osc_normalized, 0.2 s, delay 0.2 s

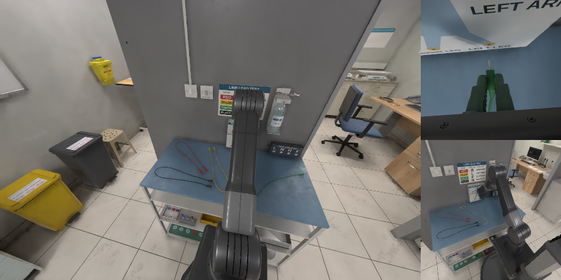R 725 24 71, 42 3 -91, 8 -100 0, 11. Base. Camera -85 27 737, 76 24 -60, 31 -95 0

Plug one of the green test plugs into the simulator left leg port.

[0.059, -0.001, -0.006, 0.000, 0.000, 0.000, 1.00, 0.000, 0.000, 0.000]
